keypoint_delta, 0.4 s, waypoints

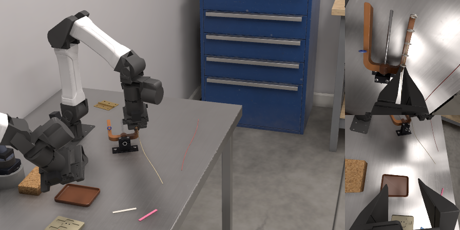R -306 798 1364, 35 77 54, 93 -35 -10, 75. L -154 856 1680, 2 99 13, 99 -3 14, 8. Camera 914, -2 44 90, 100 4 0

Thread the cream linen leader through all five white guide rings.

R500500500 L502499499518499503481501497
